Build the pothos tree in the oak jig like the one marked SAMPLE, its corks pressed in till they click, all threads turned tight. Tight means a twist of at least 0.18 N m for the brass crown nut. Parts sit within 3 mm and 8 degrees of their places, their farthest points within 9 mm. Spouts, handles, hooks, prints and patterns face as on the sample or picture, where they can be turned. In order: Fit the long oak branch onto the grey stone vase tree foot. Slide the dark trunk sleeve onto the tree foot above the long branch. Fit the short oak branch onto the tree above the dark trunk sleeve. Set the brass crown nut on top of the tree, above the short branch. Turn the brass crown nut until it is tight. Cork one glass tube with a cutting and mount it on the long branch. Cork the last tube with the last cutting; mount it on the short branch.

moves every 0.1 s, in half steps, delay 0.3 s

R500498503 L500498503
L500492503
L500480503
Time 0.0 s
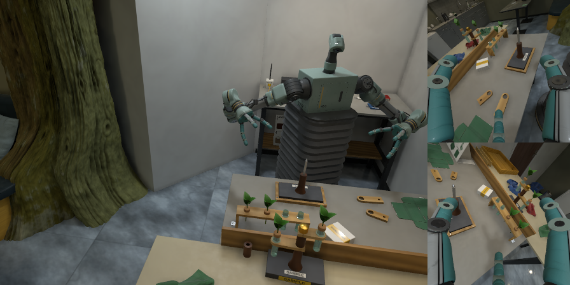C530 R553677584551545427417506445142t500418647i571541647m429541647e533697679 L713690585417538459450480584142t500582647i571459647m429459647e787704664

L503462503
R503496503 L503446503
L503442503
L500448503
L500464503
L500480503
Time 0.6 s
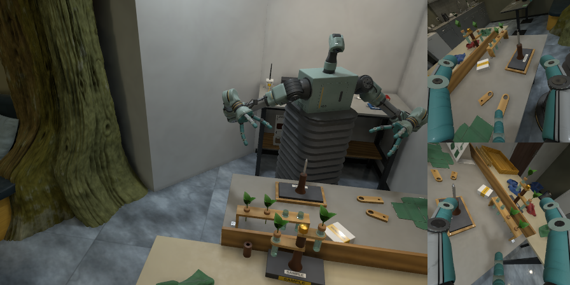C530 R553677584551545427417506445142t500418647i571541647m429541647e533697679 L713686585417538459450480584142t500582647i571459647m429459647e788702662

hold
hold
hold
hold
hold
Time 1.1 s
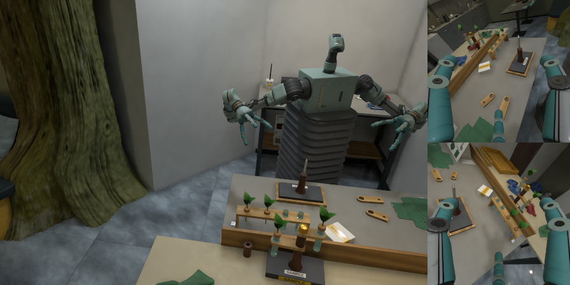C530 R554677584551545427417506445142t500418647i571541647m429541647e533697679 L713679585417538459450480584142t500582647i571459647m429459647e789699658

L501496504
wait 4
B500497497
B499491491
B498481481
B496470470
B494460460
R484504501 B493452452
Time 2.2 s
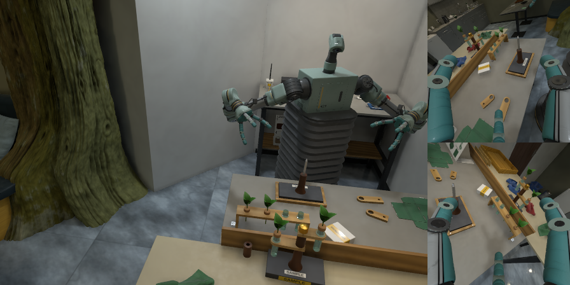C530 R551676585550545426416506447142t500418647i571541647m429541647e531697679 L711679584416537460451480585142t500582647i571459647m429459647e787699657

B492445446
L499496504 B491440440
B489436436
B488434433
B488432432
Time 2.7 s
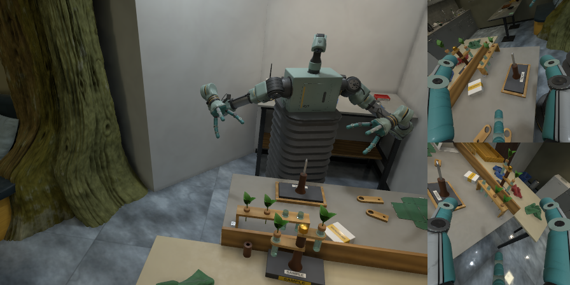C530 R514677602538545419409506460142t500418647i571541647m429541647e512697696 L671679576411538474465480591142t500582647i571459647m429459647e762699638

B489433433
B490436435
B490440440
B491446445
B493452453
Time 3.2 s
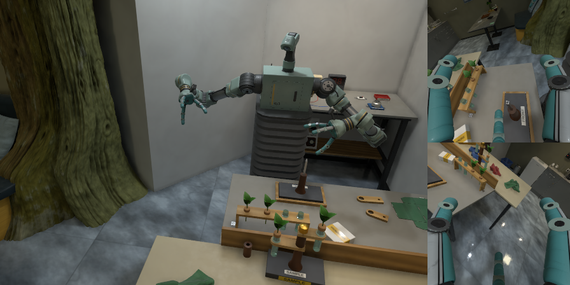C530 R471677634521545413402506480142t500418647i571541647m429541647e486697729 L619679576408538493484480597142t500582647i571459647m429459647e717699616

B495461460
B496470470
B497480480
B499490490
hold
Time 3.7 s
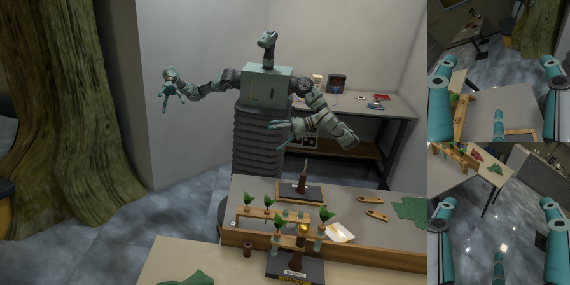C530 R436677671504545411400507499142t500418647i571541647m429541647e471697759 L571678586408538510503480598142t500582647i571459647m429459647e678699607

hold
hold
hold
hold
hold
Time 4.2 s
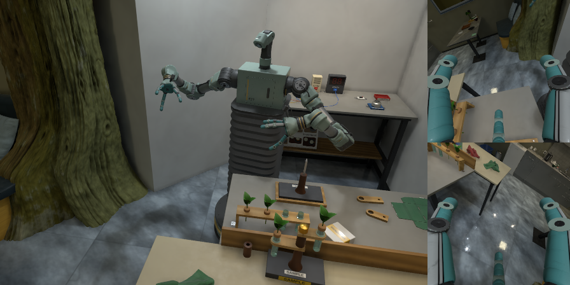C530 R433677675501545411400506502142t500418647i571541647m429541647e469697765 L566679587408538513506480598142t500582647i571459647m429459647e670699605

hold
hold
hold
L510500499503500497500t500493500i494503500m506503500
L516502499504498493500t500488500i489506500m511506500
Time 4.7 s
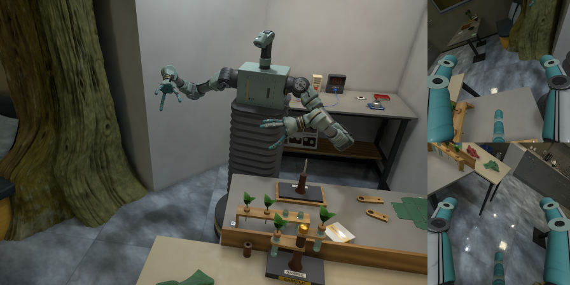C530 R433677676502545411400506502142t500418647i571541647m429541647e469697766 L565679587408538513506480598142t500582647i571459647m429459647e670699605

L530500493508498486500t500488500i490506500m510506500
L544496487514494480500t500491500i491506500m509506500
L562486480520492472500t500494500i491506500m509506500
L578478476523488466500t500495500i490506500m510506500
L588468472524484462500t500495500i490505500m510505500
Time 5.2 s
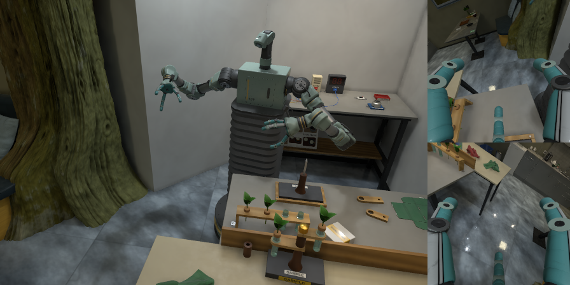C530 R433677675501545411400506502142t500418647i571541647m429541647e469697765 L567679587410540513504478597126t500571647i562464647m438464647e671697605

L593464469524480462500t500494500i490505500m510505500
L598464467525478463500t500493500i490505500m510505500
L599466466524476465500t500492500i491505500m509505500
L602472466523474466500t500491500i496502500m504502500
L605478466521470465500t500491500i497502500m503502500
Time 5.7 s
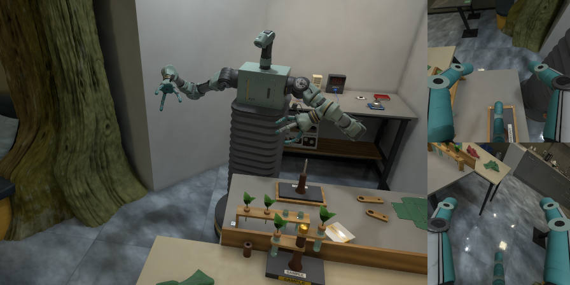C530 R433677675501545411400506502142t500418647i571541647m429541647e469697765 L584675581421560513487463592097t500561647i547473647m453473647e679682602

L607486466520468466500t500491500
L609492467518468467500t500498500i492505499m508505499
L609500467518466470500t500483496i474515492m526515492
L610506469518466470500t500494499i494504499m506504499
L612514470517464472500t500499500i507496501m493496501
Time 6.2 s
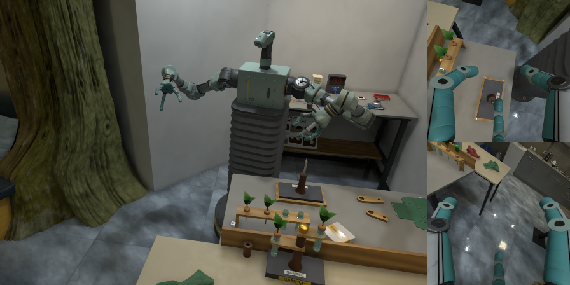C530 R433677675501545411400506502142t500418647i571541647m429541647e469697765 L605671573435576510460455580078t500548647i540477647m460477647e688666605

L613520472514462472500t500507502
L613530474514462472500
L613536477513460473500
L613546480513460473500t500501500
L612552481511460475500
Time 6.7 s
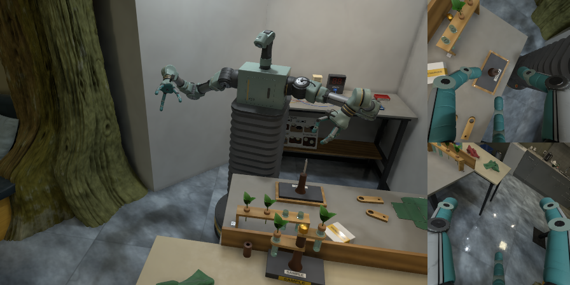C530 R433677675501545411400506502142t500418647i571541647m429541647e469697765 L628674566450586505433457561071t500545647i538478647m462478647e695657611

L612560484511460477500
L610566486510460479500
L610574489510460479500
L607580491508460477500
L606586493507462479500
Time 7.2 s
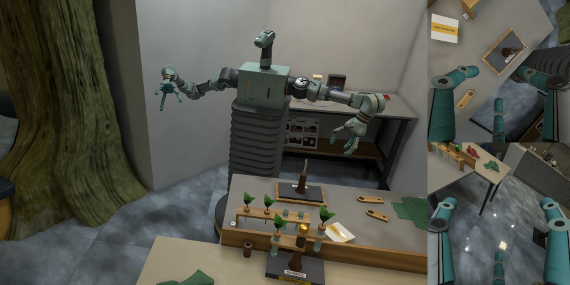C530 R433677675501545411400506502142t500418647i571541647m429541647e469697765 L649683562463593502414465538076t500546647i540477647m460477647e701654619

L603590496507462482500
L600596498506462483500
L598600501506462483500
L595604504504464482500
L591608506506464483500
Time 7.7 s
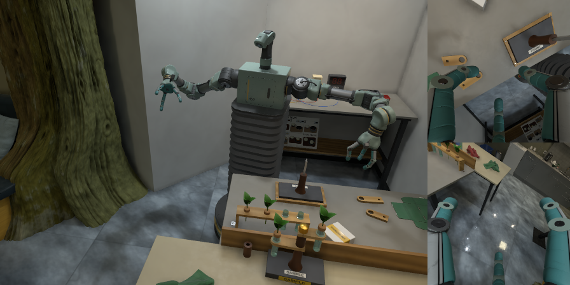C530 R433677675501545411400506502142t500418647i571541647m429541647e469697765 L674702559478597499403478508076t500546647i540477647m460477647e705651626

L588610506504466484500
L585614508504466484500
L582616508503466486500
L576616511503468486500
L568606511501472487500
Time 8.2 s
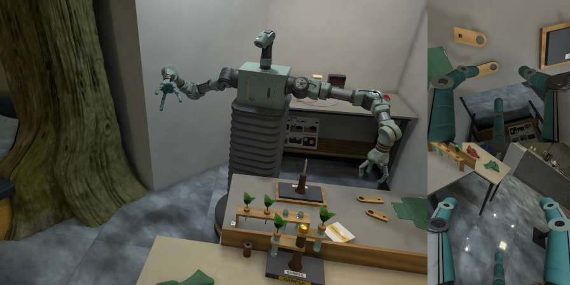C530 R433677675501545411400506502142t500418647i571541647m429541647e469697765 L693724559489599499402489482076t500546647i540477647m460477647e706652629

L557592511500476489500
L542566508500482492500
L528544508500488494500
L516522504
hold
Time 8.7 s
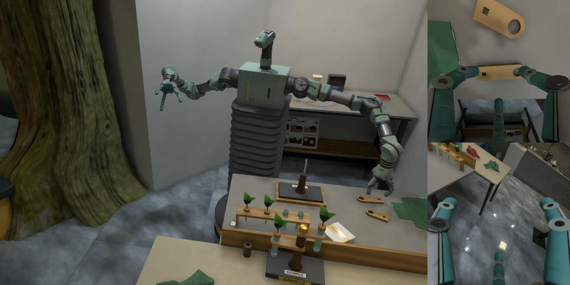C530 R433677675501545411400506502142t500418647i571541647m429541647e469697765 L707747561498600500408498462076t500546647i540477647m460477647e704659626

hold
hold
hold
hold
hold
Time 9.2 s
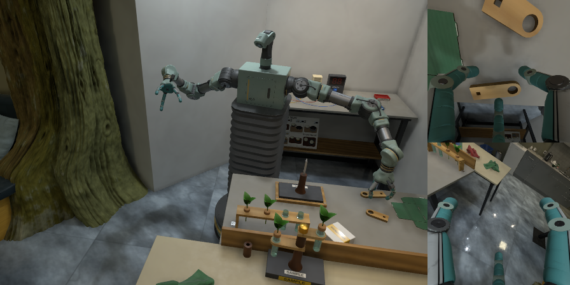C530 R433677675501545411400506502142t500418647i571541647m429541647e469697765 L710752562500600500409500459076t500546647i540477647m460477647e703662625

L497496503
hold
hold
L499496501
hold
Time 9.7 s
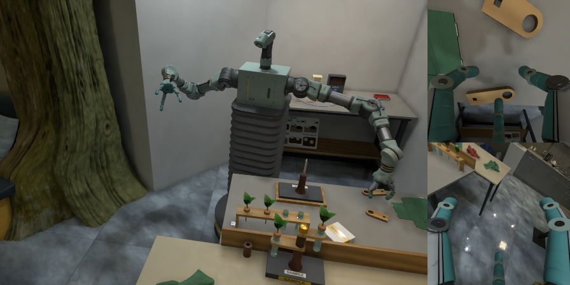C530 R433677675501545411400506502142t500418647i571541647m429541647e469697765 L710751562500600500409500459076t500546647i540477647m460477647e703662625

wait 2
L507496510500498500500
L516496521500496500500
L531496540500490500500
L542498557500484500500
L552498566500476500500
L552498569500476500500
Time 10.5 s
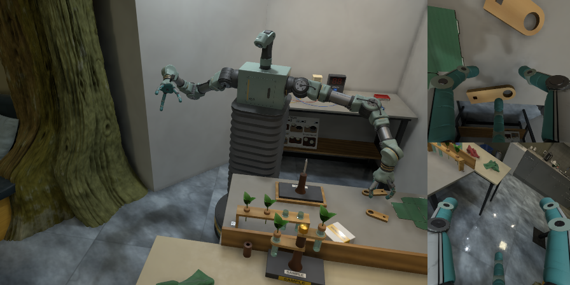C530 R433677675501545411400506502142t500418647i571541647m429541647e469697765 L711751563500600500410500457076t500546647i540477647m460477647e704661625

L544496558500480500500
L533496544
L518496524
L508496511500498500500
hold
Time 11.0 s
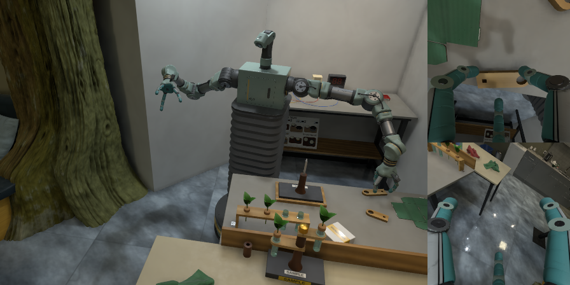C530 R433677676501545411400506502142t500418647i571541647m429541647e469697765 L721751575500600500416500445076t500546647i540477647m460477647e707653631

hold
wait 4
L499500504
hold
hold
hold
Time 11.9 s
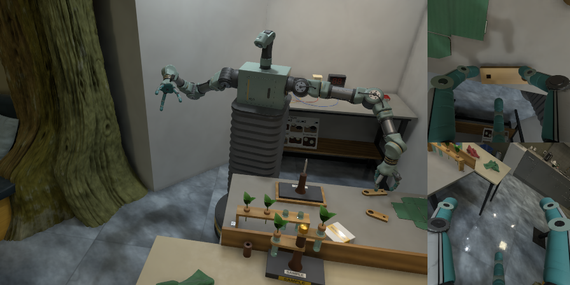C530 R433677675501545411400506502142t500418647i571541647m429541647e469697765 L723751577500600500417500444076t500546647i540477647m460477647e708651632

hold
L500508500
L500522500
L500538500
L501546501t500495500i496502500m504502500
L501544501
L501536501t500495500i496503500m504503500
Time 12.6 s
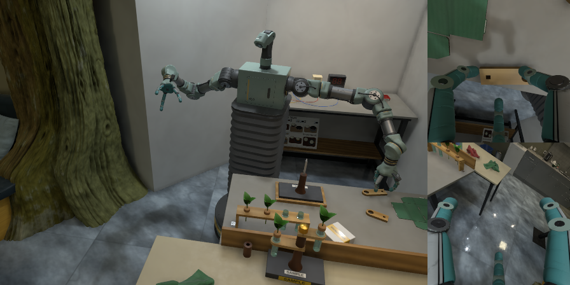C530 R433677675501545411400506502142t500418647i571541647m429541647e469697765 L722753577500600500417500444076t500546647i540477647m460477647e708652632

Lt500495500i496503500m504503500
L500508503t500494500i496503500m504503500
Li495502500m505502500
Lt500494500i495502500m505502500
Lt500497500i495502500m505502500
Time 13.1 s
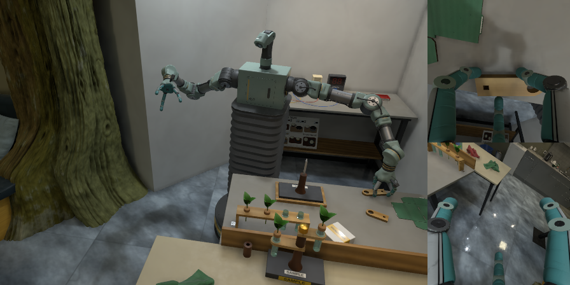C530 R433677675501545411400506502142t500418647i571541647m429541647e469697765 L723761577500600500417500444066t500541647i536480647m464480647e706659630

Lt500500499i495503500m500501500
Li495503500
Lt500501500i495503500
Li494502499m501500499
Lt500496499i495502498m507503498
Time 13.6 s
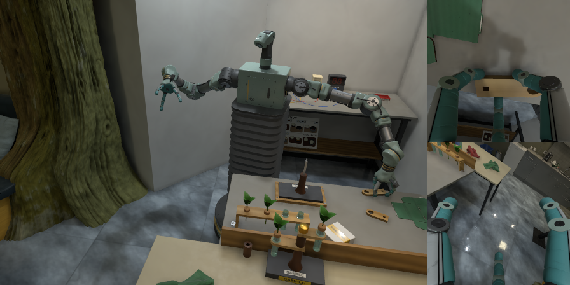C530 R433677675501545411400506502142t500418647i571541647m429541647e469697765 L723762577500600500417500444056t500535647i531483647m468481647e706659630

Lt500492498i490505496m512506497
Lt500488496i487507494m517509495
Lt500490497i487506495
Lt500491498i488504496m517509495
Lt500494499i489500498m517510495
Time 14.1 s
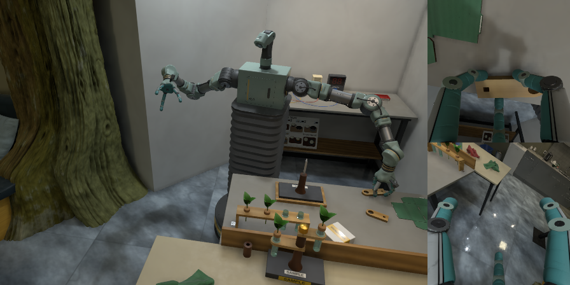C530 R433677675501545411400506502142t500418647i571541647m429541647e469697765 L723762577500600500417500444052t500534646i526486646m467482646e706659629

Li490499498
L500490500i490498498
L500478500i490497497
L496454501500496500500
L489428503500490500500
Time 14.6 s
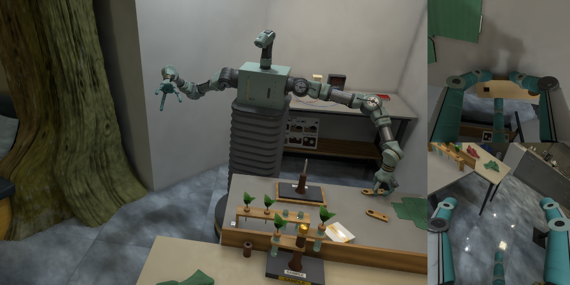C530 R433677675501545411400506502142t500418647i571541647m429541647e469697765 L723762577500600500417500444044t500529645i523492644m467481647e706659629

L479410501499480499500
L466404503500468500500i490497498m517511495
L458410503500458500500
L453422501501452501500
L453436501500452500500i490497497
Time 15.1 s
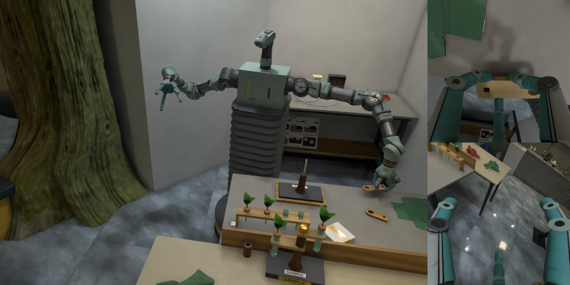C530 R433677675501545411400506502142t500418647i571541647m429541647e469697765 L722755577500600500419500441044t500528645i522491644m467481647e708652632

L456446501500452500500
L456452501500450500500t500495498i491502497m518509495
L459454501501450501500
L456456501501450501500
L455458503501450501500
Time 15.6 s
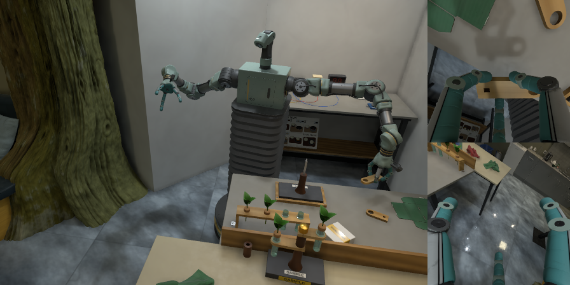C530 R433677675501545411400506502142t500418647i571541647m429541647e469697765 L712738577500600500442500418044t500528645i521490644m466482647e709641636

L453460501500450500500i490499497m518510494
L452462503500450500500e503494511
L451462501500452500500m517511494e501494507
L451464501499452501500
L451464501501450501500i490498497
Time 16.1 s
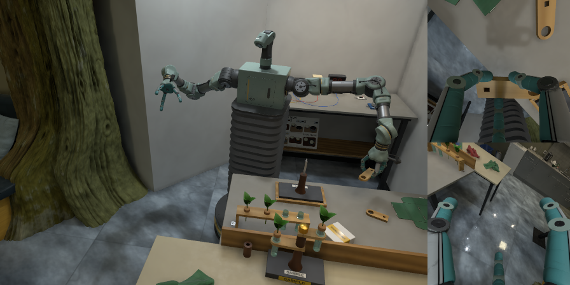C530 R433677675501545411400506502142t500418647i571541647m429541647e469697765 L704729577500600501474501403043t500528645i522493644m467481647e709636638

L451466501501450501500
L451466501501450501500
L449468503499450501500
L448468501499450501500
L448468501499450501500
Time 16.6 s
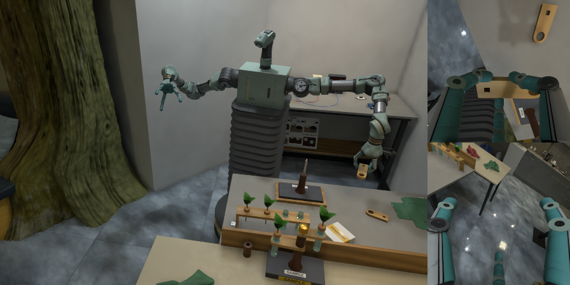C530 R433677675501545411400506502142t500418647i571541647m429541647e469697765 L694722576499600501508501400043t500528645i521492644m466482647e709635639

L448468501500452500500
L448470501500452500500
L446472503500452500500
L446474503500450503500i490497498
L446472503499450501500
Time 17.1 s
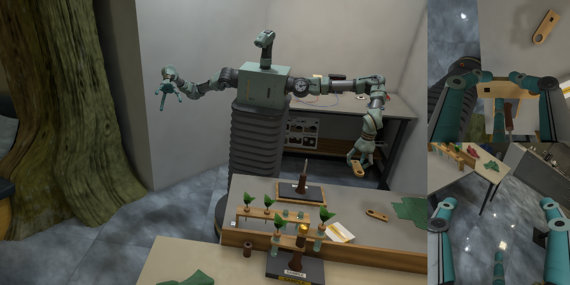C530 R433677675501545411400506502142t500418647i571541647m429541647e469697765 L683716576499600500542501409043t500528645i521492644m466482647e709635638

L446472500499450501500
L445474501500450500500
L445474501501450501500
L445476501501450501500
L445476501499450501500
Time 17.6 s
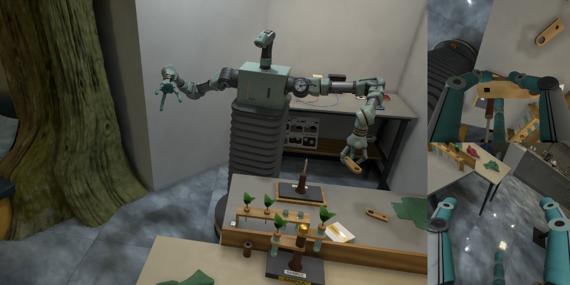C530 R433677675501545411400506502142t500418647i571541647m429541647e469697765 L672711576498600499571501429043t500528645i521492644m466482647e708638636

L445476501499452501500
L445476501499452501500i489497497
L445476501499452501500
L443478503500450500500
L443480503500450500500
